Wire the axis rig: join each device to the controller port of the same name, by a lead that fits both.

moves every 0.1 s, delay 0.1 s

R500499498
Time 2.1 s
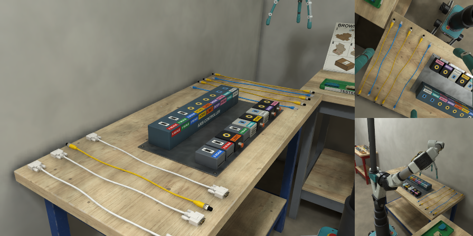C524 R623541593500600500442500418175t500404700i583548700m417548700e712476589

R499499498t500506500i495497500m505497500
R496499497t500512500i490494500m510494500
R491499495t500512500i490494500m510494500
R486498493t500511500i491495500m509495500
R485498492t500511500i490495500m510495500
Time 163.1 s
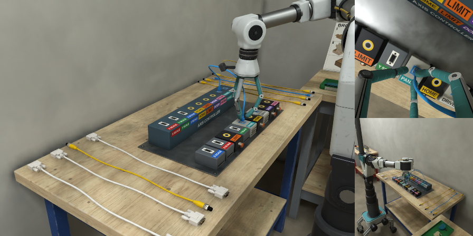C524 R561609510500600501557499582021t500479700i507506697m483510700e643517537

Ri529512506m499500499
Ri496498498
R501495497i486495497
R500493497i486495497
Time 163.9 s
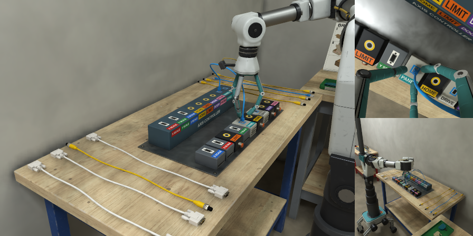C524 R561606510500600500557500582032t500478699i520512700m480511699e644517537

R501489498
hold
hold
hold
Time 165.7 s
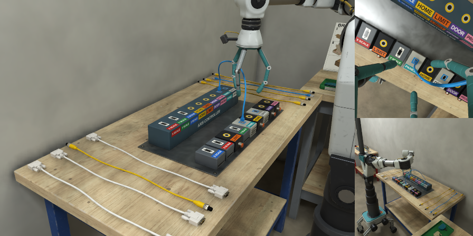C524 R561584510499600499557501582080t500454700i540523700m460523699e647511536

R501460498499500500500
R500460498499500500500
R500459498
R500454499
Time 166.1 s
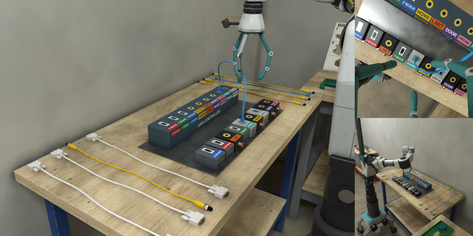C524 R561572510499600498557502582080t500454700i540523700m460523699e647508535

R501449498e500485497
R500451498e500484497
R500457497500500500500e500486497
R500472498
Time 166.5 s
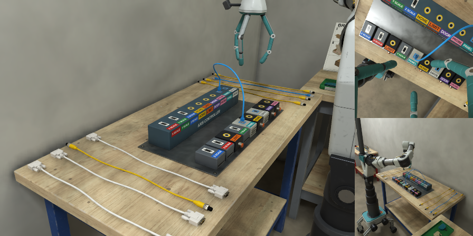C524 R561558510498600498557503582080t500454700i540523700m460523699e646504535

R500484498500500500500
hold
hold
hold
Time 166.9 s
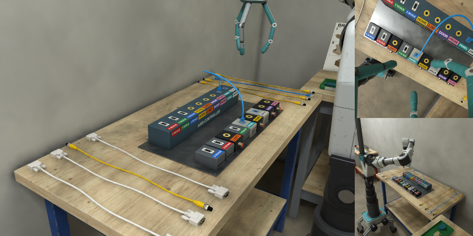C524 R561551510498600497557503582080t500454700i540523700m460523699e645501534

R501499499
hold
hold
hold
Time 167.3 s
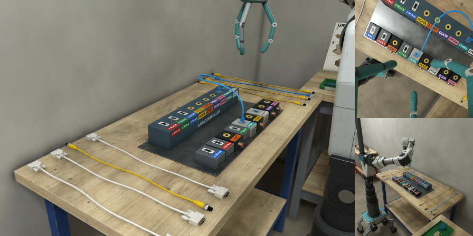C524 R561551510498600497557503582080t500454700i540523700m460523699e645501534

R500499498
hold
hold
hold
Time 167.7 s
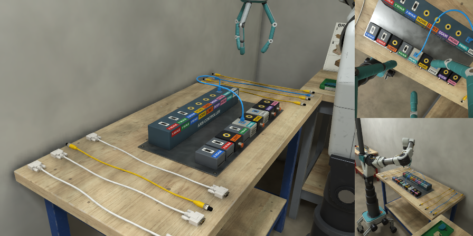C524 R561551510498600497557503582080t500454700i540523700m460523699e645501534

R495499491498497501500t500505500i495498500m504497500
R490498481497494502500t500511500i491495500m509495500
R480498465493488504500t500512500i490494500m510494500
R471498451490483506500t500506500i495497500m505497500e479494502
R464498440487478506500t500511498i486492497m514492497e470493503
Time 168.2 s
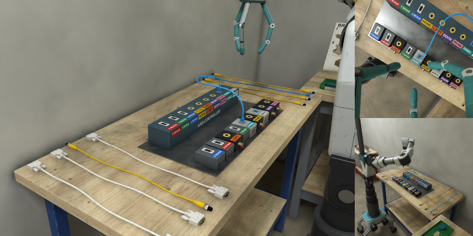C524 R559551506497600494553506585061t500464700i532519700m468518699e643500534

R460498434486476506500t500502500i498499500m502499500e462492503
R458499432485475506500t500504499i495497499m505497499e455494502
R456499431484474505500t500499501i502501501m498501501e450497502
R456499431483474504500e443501500
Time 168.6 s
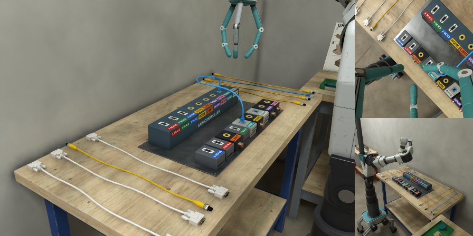C524 R547550486494598480530521593046t500470699i525515699m475514699e631497535

R455499431483474503500m498501501e438504498
R455501432482475502500e433508494
R457506435482475500500
R461520443483475499500
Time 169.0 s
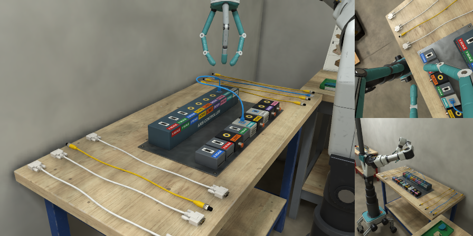C524 R533550464500592462503538592046t500470700i525515699m474515699e610496534

R466536452483475498500
R473554463483475497500e444548491
R478567471484475496500
R481575475484475495500
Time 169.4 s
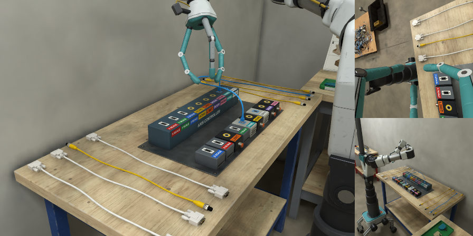C524 R522558447515584447480555581046t500470700i525515699m474515699e588505530

R481579476485475494500e447563477
R481580476486475493500e446563469
R482580477487475492500e445561460
R487577478488477492500e448559455
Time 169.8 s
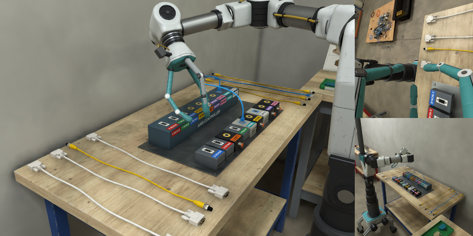C524 R517581440535572441464569563046t500470700i525515699m474515699e571524524

R492572481489478492500e454556452
R499565484490480492500e463549454
R503559487492482493500
R505547490494486494500
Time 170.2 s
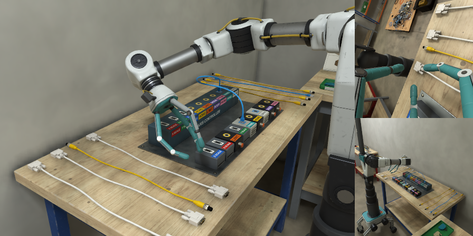C524 R515604434556560443458580543046t500470700i525515699m474515699e556542510

R505534493496490496500
R503519495498494498500
hold
R501503498
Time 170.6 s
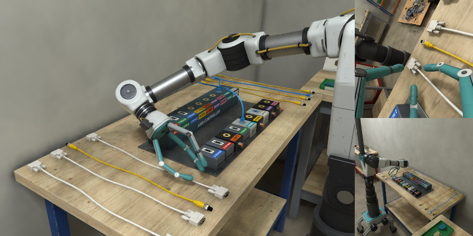C524 R517616432567553448458585533046t500470700i525515699m474515699e550552500

hold
hold
hold
R505499496
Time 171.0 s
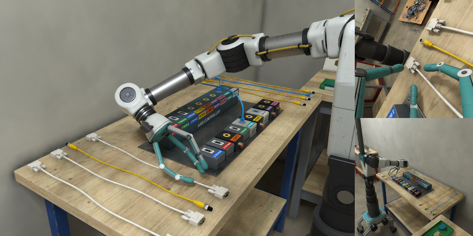C524 R517617432567553448458585532046t500470700i525515699m474515699e550552499

R509499493
R516500488
R521502485
R523503483
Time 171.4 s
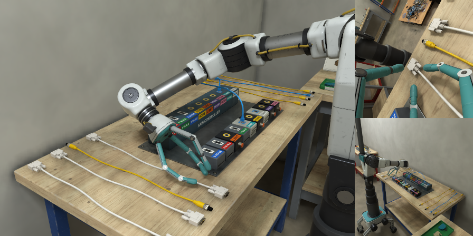C524 R520617430567553448458585532046t500470700i525515699m474515699e551552500

R522505483
R519508485
R515511487
R510512491
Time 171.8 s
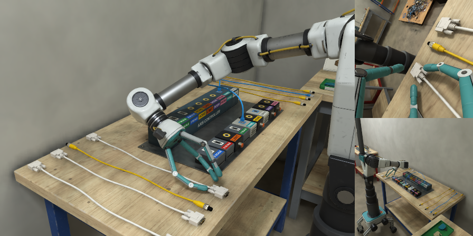C524 R527619425567553449458585532046t500470700i525515699m474515699e554554503

R506511495
R504509497e498503497
R502507498
hold
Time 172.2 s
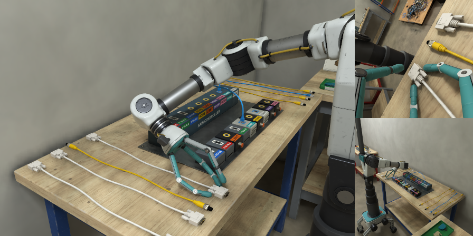C524 R529623424567553448458585532046t500470700i525514699m474514699e554556503

hold
Ri501503501m500503501
Rm500504501
Ri501504501m500505501
Ri501505501
Ri488495500m512496500
Ri482492497m518492497
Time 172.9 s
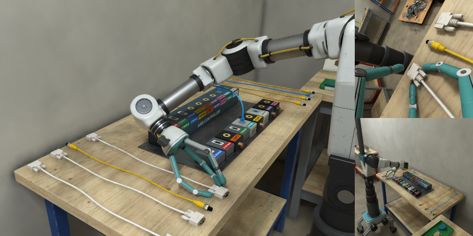C524 R529623424567553448458585532045t500470700i525512699m474512699e554555503

Ri486493498m514494498
Ri487498497m512499498
Ri487501498m512501498
R500499499
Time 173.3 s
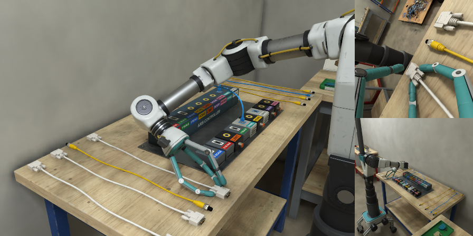C524 R529624424567553448458585532036t500470700i520508700m479509700e554556503

Ri488499497
Rm513499497
Ri487498497
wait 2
R501493499501500500500
R501487498502500501500
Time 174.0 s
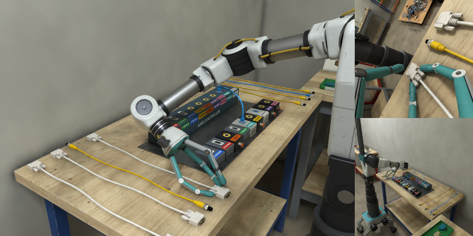C524 R529624424567553448458585532037t500470700i520509700m479509700e554556503

R501477498503500503500
R501472498503500504500
R501471498503500504500
R501475498502500503500
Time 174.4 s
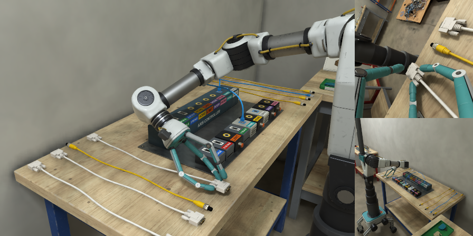C524 R529618424565557450455582535037t500470700i520509700m479509700e555552505

R501483498
hold
hold
hold
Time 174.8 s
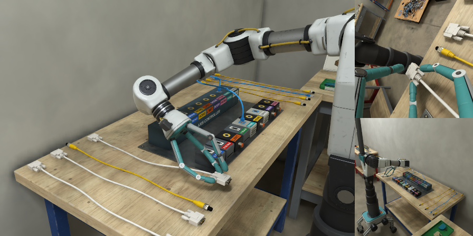C524 R529613424564559451454581536037t500470700i520509700m479509700e555548507

hold
R500494501502502502500
R500489504504505505500
R500478509508511509500
R500470512511517512500e528461535
